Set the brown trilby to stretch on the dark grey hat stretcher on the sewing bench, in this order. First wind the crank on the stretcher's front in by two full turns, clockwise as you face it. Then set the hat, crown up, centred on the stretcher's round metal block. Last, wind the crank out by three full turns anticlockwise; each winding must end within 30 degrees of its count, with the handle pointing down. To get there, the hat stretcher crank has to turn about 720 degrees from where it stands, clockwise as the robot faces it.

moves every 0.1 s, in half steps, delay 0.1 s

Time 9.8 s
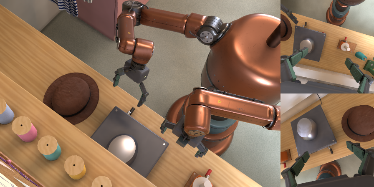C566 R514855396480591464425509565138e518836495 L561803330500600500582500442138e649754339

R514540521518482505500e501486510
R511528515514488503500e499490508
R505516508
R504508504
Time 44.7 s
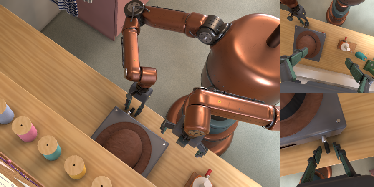C566 R522899396480594472418500557046e522845500 L561803330500600500582500442138e649754339

R467390540500500500540
R445394556500500500540
R427404566500500500540e521416566
R414418573500500500540e531436571
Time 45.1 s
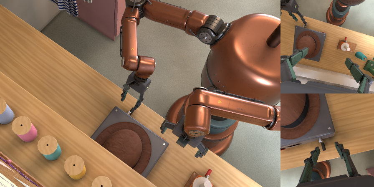C566 R516884403480594472418500557072e523833508 L561803330500600500582500442138e649754339

R412430573500500500540
R421444564502500500540
R436458551502500500540
R457472535502500500539
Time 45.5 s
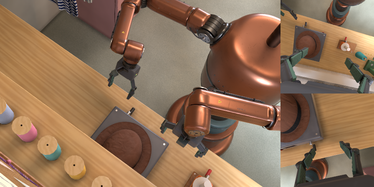C566 R503874413481594471418501557107e527828516 L561803330500600500582500442138e649754339

R474484520
hold
hold
hold
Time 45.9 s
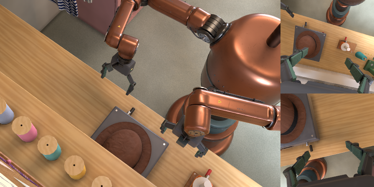C566 R500872416481594472418501557137e528828518 L561803330500600500582500442138e649754339

hold
hold
hold
hold
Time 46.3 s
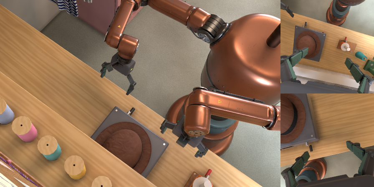C566 R500872416481594472418500557137e528827518 L561803330500600500582500442138e649754339

hold
hold
hold
hold
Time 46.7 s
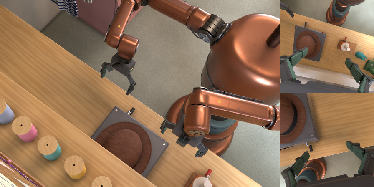C566 R500872416481594472418500557137e528827518 L561803330500600500582500442138e649754339

done
